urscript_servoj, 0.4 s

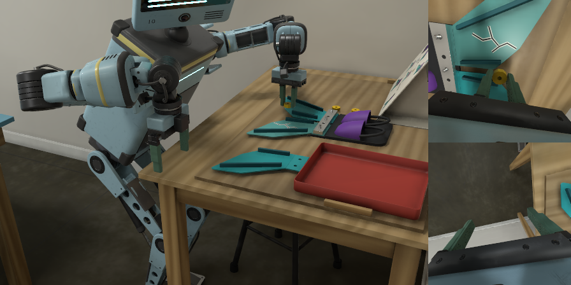R joints 33 108 13 113 112 -96 26, 385 -458 168, 0 0 -100, 0 100 0, 110. L joints 132 45 -91 116 -80 92 155, 455 185 86, 1 -1 -100, -100 10 -2, 29. Torso joints 353. Base. Camera 963 -1298 703, -43 79 -44, 88 47 -3
servoj([0.5740, 1.8805, 0.2214, 1.9743, 1.9599, -1.6753, 0.4536]) # right
rq_move(0) # right
servoj([2.3071, 0.7890, -1.5901, 2.0268, -1.4031, 1.6049, 2.7127]) # left
rq_move(189) # left
set_torso([0.353])
set_base([0.000, 0.000, 0.0000])

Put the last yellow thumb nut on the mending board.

servoj([0.5729, 1.8823, 0.2226, 1.9735, 1.9599, -1.6749, 0.4531]) # right
servoj([2.2268, 0.8953, -1.6115, 2.2043, -1.4851, 1.5541, 2.6363]) # left
rq_move(254) # left
set_base([0.000, 0.000, -0.0004])
